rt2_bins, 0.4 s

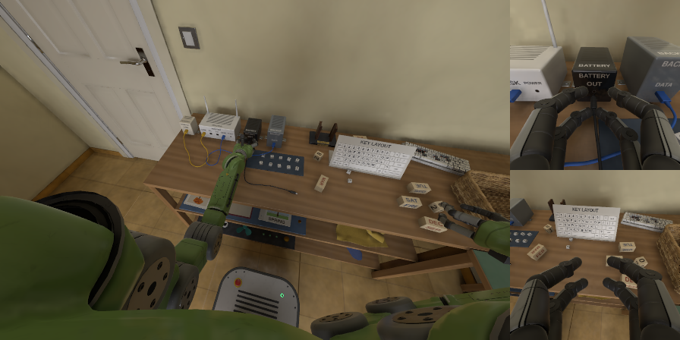R 428 -499 233, 79 11 -60, 13 -99 0, 36, tips 18 -26 147, 18 26 147, -18 20 147, -18 -19 147. L 741 204 56, 93 0 -37, 0 -100 0, 28, tips 18 26 147, 18 -18 146, -18 -10 147, -18 8 148. Base. Camera 105 16 702, 58 14 -80, 23 -97 0

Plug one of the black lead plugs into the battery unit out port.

0 128 128 128 128 128 128 182 128 128 128 128 128 128 128 128 128 128 128 128 136 128 128 128 128 127 198 128 128 128 128 128 128 128 128 128 128 128 128 128 128 128
